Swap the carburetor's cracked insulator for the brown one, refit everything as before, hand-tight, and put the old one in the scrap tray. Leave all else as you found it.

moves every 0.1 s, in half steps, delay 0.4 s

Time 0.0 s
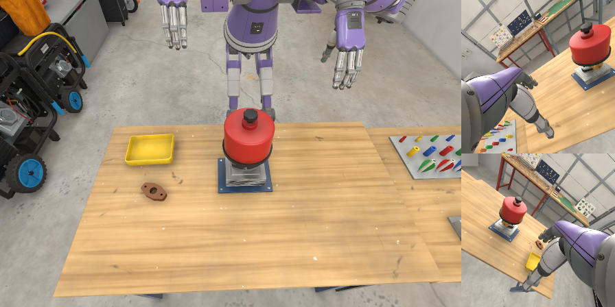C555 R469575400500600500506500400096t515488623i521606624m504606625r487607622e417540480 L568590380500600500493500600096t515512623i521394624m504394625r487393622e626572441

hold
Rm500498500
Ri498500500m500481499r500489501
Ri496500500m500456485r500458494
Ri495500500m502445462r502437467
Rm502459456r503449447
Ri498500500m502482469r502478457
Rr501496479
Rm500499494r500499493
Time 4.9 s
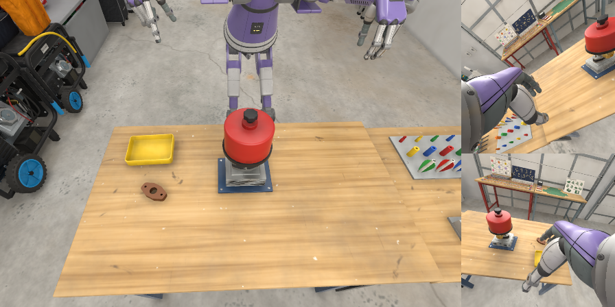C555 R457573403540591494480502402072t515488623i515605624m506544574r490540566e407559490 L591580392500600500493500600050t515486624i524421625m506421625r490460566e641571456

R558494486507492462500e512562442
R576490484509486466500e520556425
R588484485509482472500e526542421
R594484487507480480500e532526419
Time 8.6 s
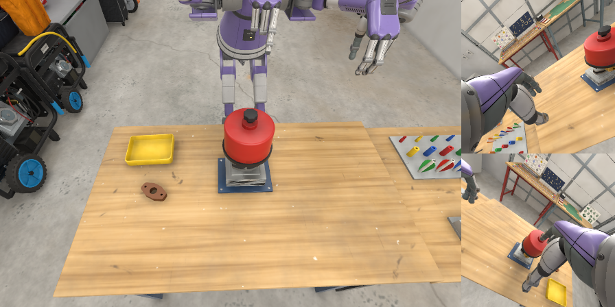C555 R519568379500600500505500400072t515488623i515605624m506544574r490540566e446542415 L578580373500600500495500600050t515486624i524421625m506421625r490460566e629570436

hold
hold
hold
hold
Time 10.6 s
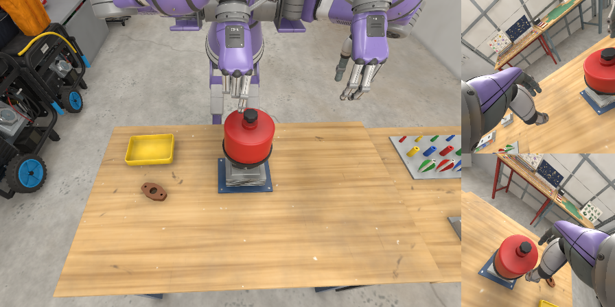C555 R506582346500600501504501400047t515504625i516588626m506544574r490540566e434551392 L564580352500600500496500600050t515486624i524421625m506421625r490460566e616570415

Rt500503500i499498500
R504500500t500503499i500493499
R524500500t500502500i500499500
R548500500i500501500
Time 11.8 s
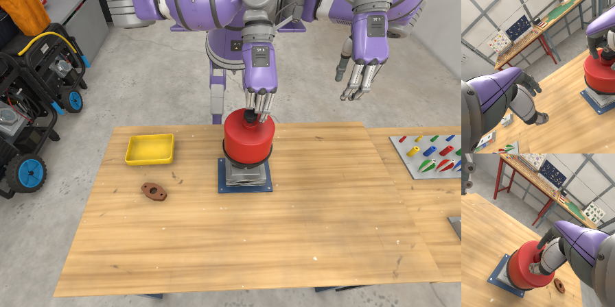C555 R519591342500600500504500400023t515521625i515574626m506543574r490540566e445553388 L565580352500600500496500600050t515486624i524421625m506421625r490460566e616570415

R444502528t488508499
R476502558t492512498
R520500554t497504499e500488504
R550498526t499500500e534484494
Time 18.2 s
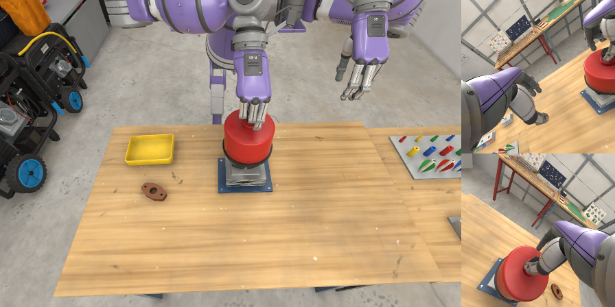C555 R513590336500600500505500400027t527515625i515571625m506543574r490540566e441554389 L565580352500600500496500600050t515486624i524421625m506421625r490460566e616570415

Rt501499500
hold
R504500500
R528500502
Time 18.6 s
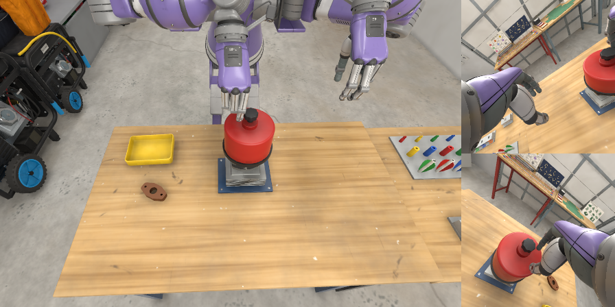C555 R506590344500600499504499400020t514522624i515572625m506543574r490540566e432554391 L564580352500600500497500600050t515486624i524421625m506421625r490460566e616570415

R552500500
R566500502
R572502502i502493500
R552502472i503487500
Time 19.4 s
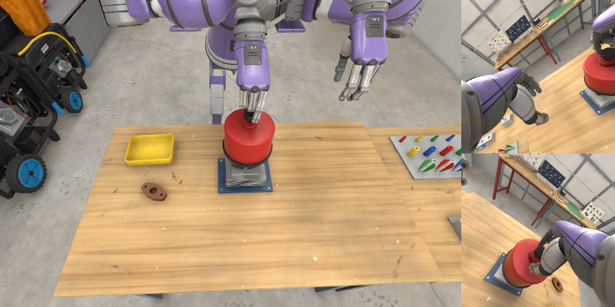C555 R517590344500600500504500400024t515522624i514579626m506543574r490540566e443553388 L564580352500600500496500600050t515486624i524421625m506421625r490460566e616570415

R432500498
R446502510t491506500
R474504524t492512500
R518502526t496505500e506488502
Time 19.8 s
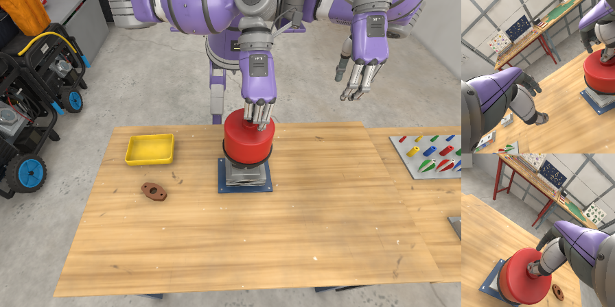C555 R516590336500600500504500400022t522520624i515571625m506543574r490540566e444554388 L565580352500600500496500600050t515486624i524421625m506421625r490460566e616570415

R542498516502506500500t498501500
R538500504502542500500
R520502500502582500500
R508500500500604502500e602474494
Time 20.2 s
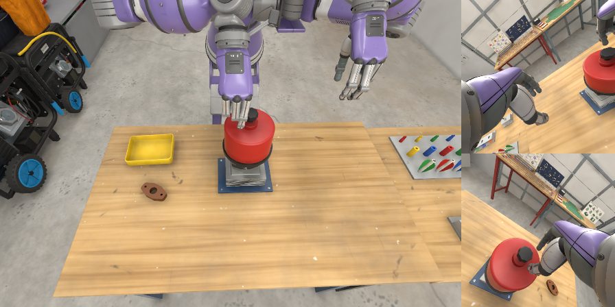C555 R506590338500600500504500400022t517521625i515572625m506543574r490540566e435555390 L564580352500600500497500600050t515486624i524421625m506421625r490460566e616570415

R502500502500608502500e606462506
R500498500498610502500e608462516
R498498500498602502500e604478516
R500498500500564502500
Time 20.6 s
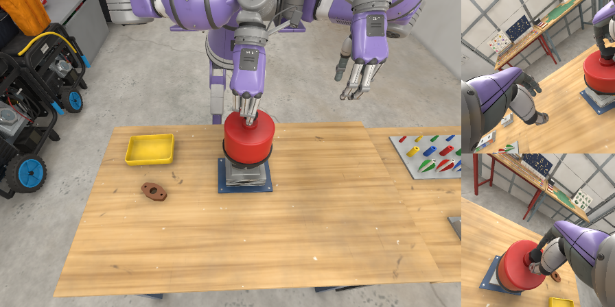C555 R512590340501600501476501403021t515522625i515572625m506543574r490540566e447552388 L564580352500600500496500600050t515486624i524421625m506421625r490460566e616570415

R500500500500526500500
hold
hold
Rt500503500i500497500
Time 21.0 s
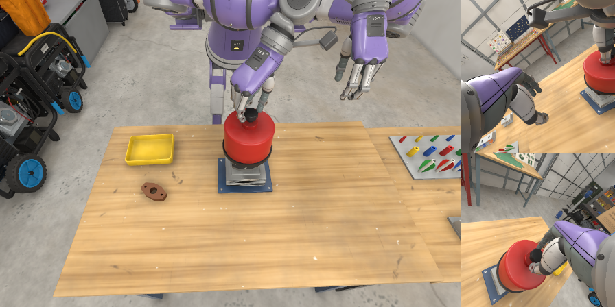C555 R513590340500600500416500446021t515522625i515572625m506543574r490540566e468545390 L565580352500600500496500600050t515486624i524421625m506421625r490460566e616570415

Rt500505500i500495500
Rt500505500i500495500
Rt500505500i500500499
Rt501504499i501495499
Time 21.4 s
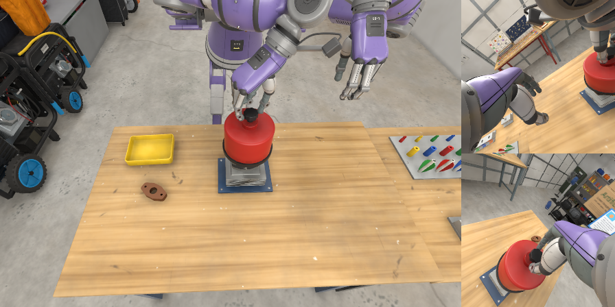C555 R513590340500600500410500456021t515522625i515572625m506543574r490540566e471546390 L564580352500600500496500600050t515486624i524421625m506421625r490460566e616570415

Rt501511497i502488497m500500498r500500497
Rt501516495i502481495m500500497
Rt501516495m500500497r500500497
R500500500500494500500t501516495m500500497r500500497
R500498500500462500500m500500497
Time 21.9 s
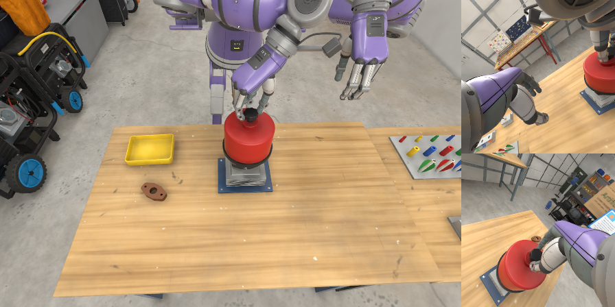C555 R513590340500600500410500456017t515526625i515571625m506543574r490540566e471546390 L565580352500600500496500600050t515486624i524421625m506421625r490460566e616570415

R498498500500424500500m500500497r500500497e426480502
R498498500500404500500t501516496m500500497r500501497
R498498500500400500500
R500498498500402498500m500500497r500501497e404508504
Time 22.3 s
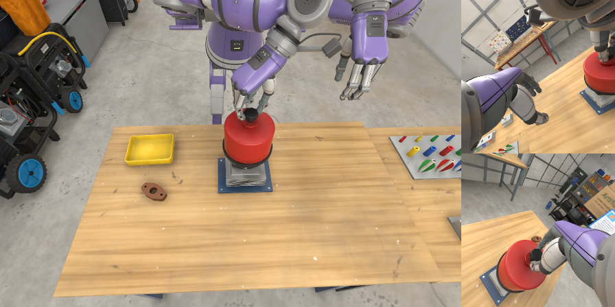C555 R513590340500600500411500454015t515526624i515569625m506544571r490540562e471546390 L565580352500600500496500600050t515486624i524421625m506421625r490460566e616570415

R500500500500402498500
R500500500500400498500m500500497r500501498
R500498500500400500500e424536506
R500500500500400500500
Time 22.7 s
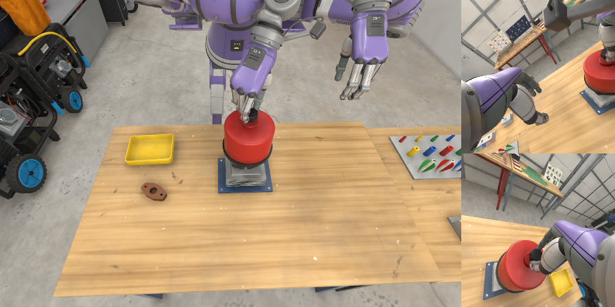C555 R512590340499600500453500412015t516526624i515569625m506544567r490541559e454544391 L564580352500600500496500600050t515486624i524421625m506421625r490460566e616570415

R500500500500400500500m500502499r500501499
R500498500500400498500
R498500498500400500500e492548488
R498502498500400500500
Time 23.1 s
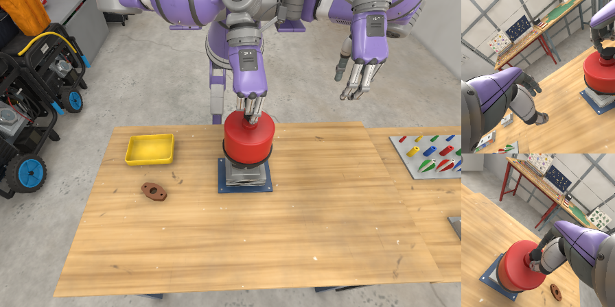C555 R512590340500600500521500402015t515526624i515568625m506544564r490542556e437549392 L564580352500600500496500600050t515486624i524421625m506421625r490460566e616570415

R500502500500406500500
R500502500500440500500
hold
R500498500500496500500
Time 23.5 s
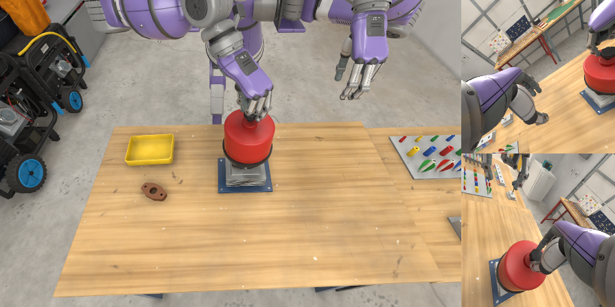C555 R512590340500600500580500439016t515526624i515568625m506545563r490543555e430559391 L564580352500600500496500600050t515486624i524421625m506421625r490460566e616570415

hold
hold
hold
R500498500
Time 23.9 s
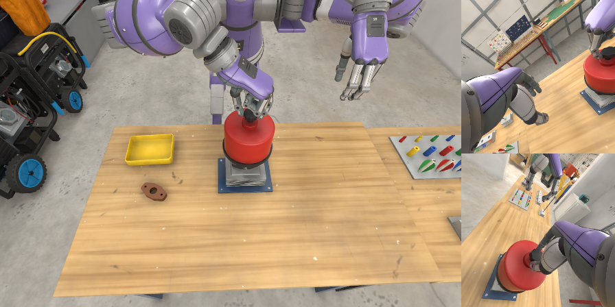C555 R512590340500600500598500479016t515526624i515568625m506546563r490543555e435564388 L565580352500600500496500600050t515486624i524421625m506421625r490460566e616570415

R500496500
R500494500
R500494500
R500492500
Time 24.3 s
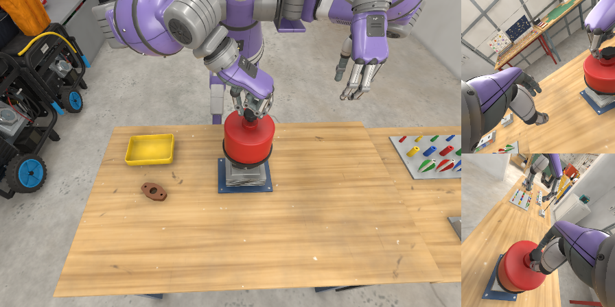C555 R512590340500600500598500480016t515526624i515568625m506546563r490543555e435564387 L564580352500600500496500600050t515486624i524421625m506421625r490460566e616570415

R500492500
hold
Rt500517496
hold
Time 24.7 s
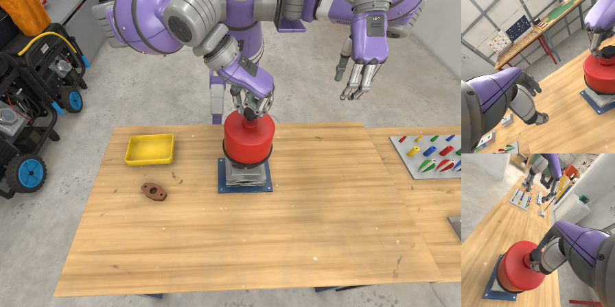C555 R512589340500600500598500479016t515526624i515568625m506546563r490543555e436564388 L564580352500600500496500600050t515486624i524421625m506421625r490460566e616570415

hold
R500490500e502484502 L478502494
R496478500e502478504 L454504488
R478462498498506500500e490478508 L426506482
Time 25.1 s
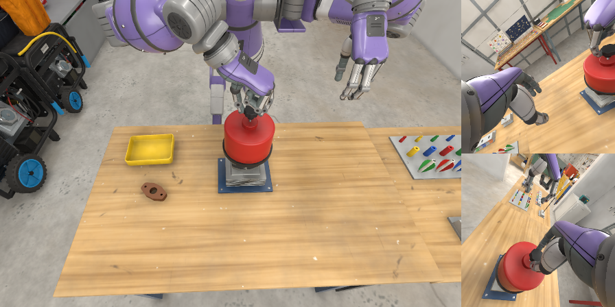C555 R512588340500600500598500479016t515526624i515568625m506546563r490543555e436563388 L564580352500600500496500600050t515486624i524421625m506421625r490460566e616570415

R456460496500514500500 L410508478
R428482492500526500500 L400508476
R410522492500534500500 L398512476
R402552490500538500500 L396510476
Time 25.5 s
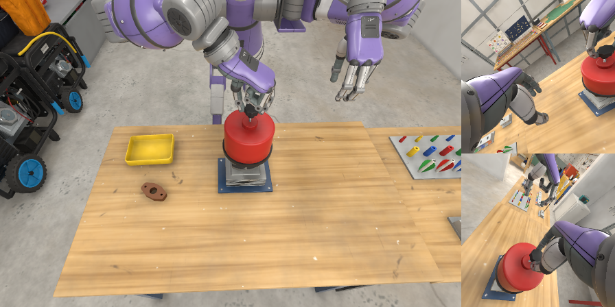C555 R512586340500600500598500480016t513526624i515568625m506546563r490543555e436561388 L560580351500600500497500600050t515486624i524421625m506421625r490460566e614570412

R408564490500538500500e418528542 L398510476
R412570492500538500500t503517495e426526544 L400510476e420486458
R410570492500538500500e430526546 L402514476e420490468
R410570492500538500500 L420532482e440502474
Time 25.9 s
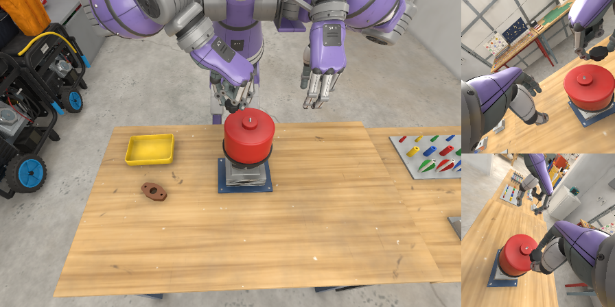C555 R499583339500600500593500464016t513526624i515568625m506546563r490543555e426561392 L541582346500600500496500600050t515486624i524421625m506421625r490460566e601568400

R410570490500538500500 L446556488
R410570490500538502500 L474558492
R412568492500536502500 L492542498
R410570492500538500500 L500526500
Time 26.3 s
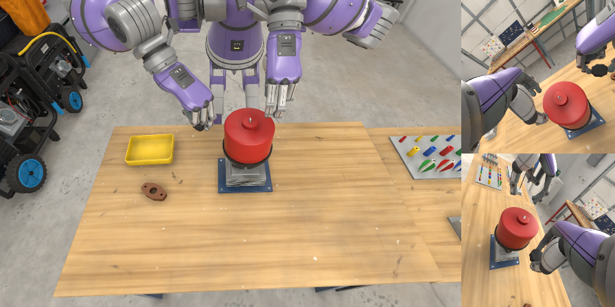C555 R481596337500600500580500440016t514526624i515568625m506546563r490543555e410566401 L520584342500600500496500600050t515486624i524421625m506421625r490460566e584566392

R412568492500538500500e468516540
R412568490500538500500
R410568490500538500500
R412570492500536502500
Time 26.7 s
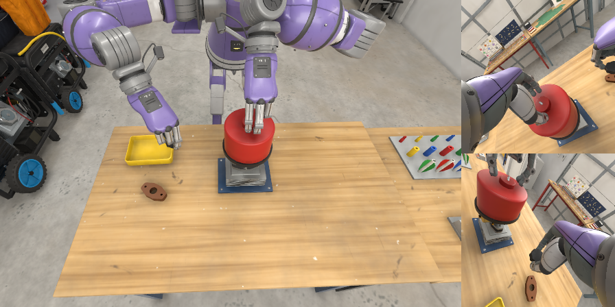C555 R462611335500600500561500421016t514526624i515568625m506546563r490543555e400573410 L513595340500600500496500600050t515486624i524421625m506421625r490460566e579571389

R412568492500536502500
R412570492500538500500
R416572492498536500500
R436576494498526502500
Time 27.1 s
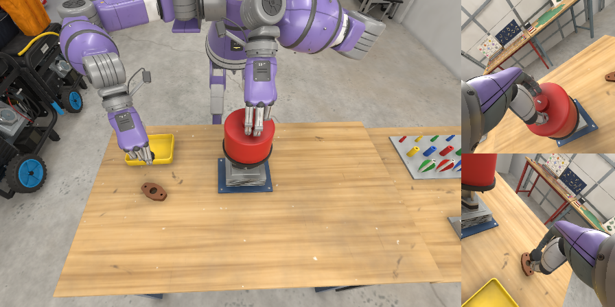C555 R444625333500600500537500407016t514526624i515568625m506546563r490543555e394577418 L513596340500600500496500600050t515486624i524421625m506421625r490460566e580571390

R458578496500518502500
R480562498e504512494
R494542498
R500518498498500500500
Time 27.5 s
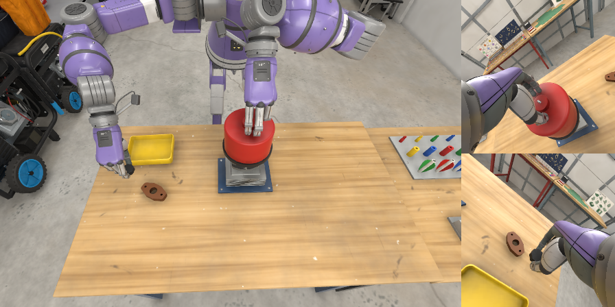C555 R428638332500600500515500401016t514526624i515568625m506546563r490543555e391582423 L513596340500600500496500600050t515486624i524421625m506421625r490460566e580571390

hold
R500500500
hold
Rt501513497i502488497 Lt500496500i500503500m500503500
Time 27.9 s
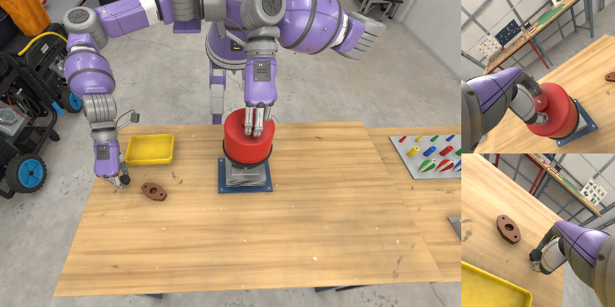C555 R420652331500600500504500400016t514526624i515568625m506546563r490543555e391585423 L513596340500600500496500600050t515486624i524421625m506421625r490460566e580571390

Rt500504499i501496499 Lt500494500i500505500m500505500
Rt500499500i500501500
Rt500499500i500501500 Lt500496500i500505500m500505500
R500500500t500498500i500501500 Lt500496500i500504500m500505500
Rt500498500i500502500 Li500504500m500505500
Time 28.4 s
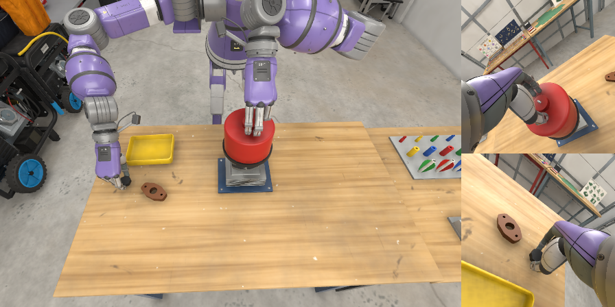C555 R420653331500600499504500400016t514526624i515569625m506546563r490543555e391585423 L513596340500600500496500600047t515484624i524422625m506422625r490460566e580571390

Rt500493500i500506500m500499502r500499502 Lt500496500i500504500m500505500
Rt501493500i500507500m500498506r500499505 Lt500502500i500504500m501505500
Ri500504500m500498507r500498507 Lt500502500i500499500m501502500
Rm500499507r500498507 Lt501492499i499502500m500503499r500500499
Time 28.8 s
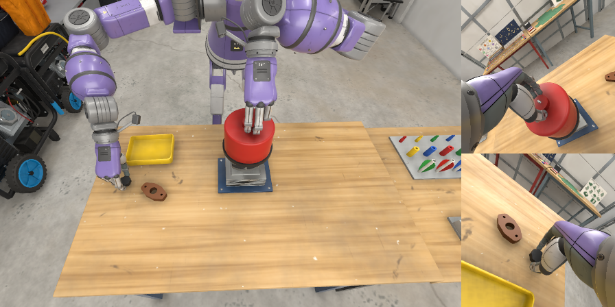C555 R420653331500600499504499400020t514524624i515571625m506546563r490543555e391585423 L513596340500600500496500600036t515479624i524428625m506429625r490460566e580571390

Rm500500506r500499505 Lt501482496i499506498m499506497r500500497
hold
R500498500r500500502 Li499508498m500508497r500500497
R500486500 Lr500500497
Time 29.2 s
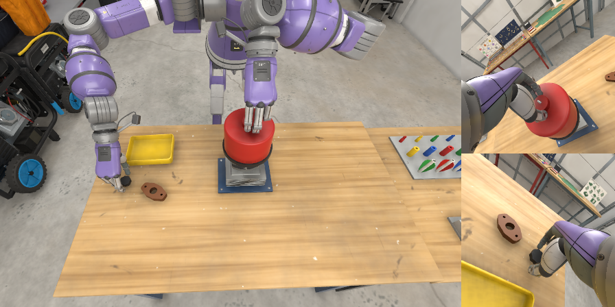C555 R420653331500600499504499400028t515517624i515577625m506543569r490541561e391585423 L513596340500600500496500600034t515480624i524430625m507432626r490460566e580571390

R500472500
R500464500 Lr500500497
R500466500m500500501
R500476500 Lt500486497r500499497
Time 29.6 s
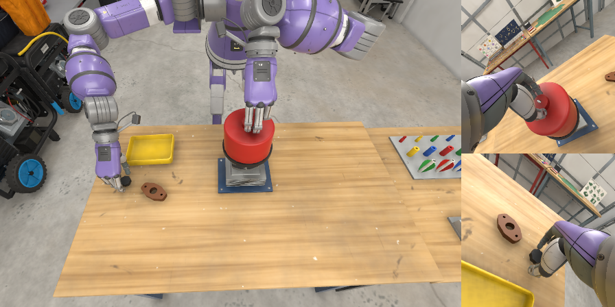C555 R420653331500600500504500400029t515516624i515577625m506543574r490540565e391585423 L513596340500600500496500600029t515476624i523431625m506433625r490460562e580571390

hold
hold
Lr500499499
Rt500497500i500503500 L500496500
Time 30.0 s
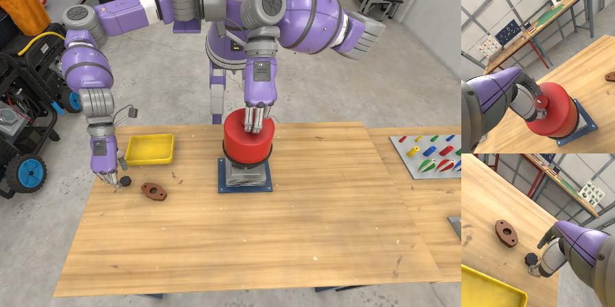C555 R420646331500600499504499400029t515516624i515577625m506543574r490540566e391583424 L513596340500600500496500600029t515476624i523431625m506433625r490460559e580571390

Rt500493500i500507500 L500478500
L500458500r499499499
L500446502
L500440502t500484497i499508499r500499499
L500440500t501482496i499509498m500509497
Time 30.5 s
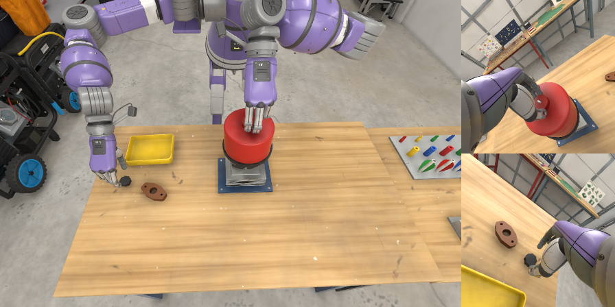C555 R420646331500600499504499400030t515516624i515578625m506543574r490540566e391583424 L513596340500600500496500600029t515476624i523431625m506433625r490458557e580571390

R504498500 L498440500t501480495i499510498m500510497
R522486502 L500442500t501479494i499511497
R546468502 L500444500e488462506
R572452504 L500442500e490454510
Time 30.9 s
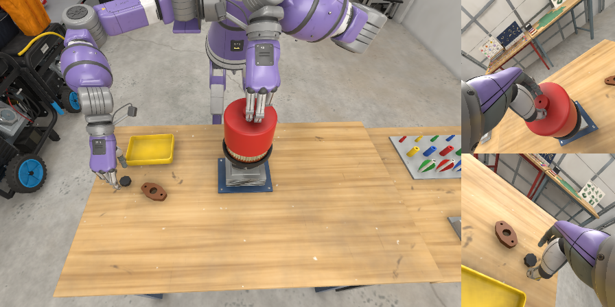C555 R420646331500600499504499400039t515510624i515584625m506543575r490540566e391583424 L513586340500600500496500600029t515476624i523431625m506433625r489457556e578566390

R588442504 L504444500e494450514
R596436506 L522444504e508454518
R598434506 L544448508
R600434506e532472454 L576472514e562486526
